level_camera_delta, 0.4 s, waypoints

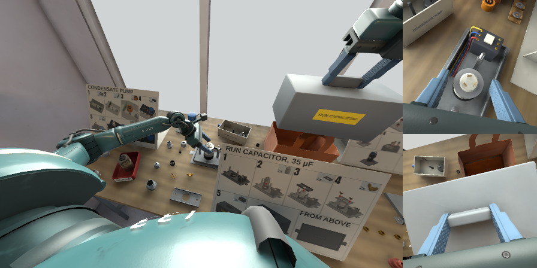R 330 126 307, 7 95 29, 97 0 -24, 59. L 34 481 420, 65 76 1, 1 0 -100, 64. Base. Head 21 44. Camera 1418, 0 69 72, 100 0 0

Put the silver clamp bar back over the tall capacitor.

R500499500500500500490 L479459455501505506507 B500500500
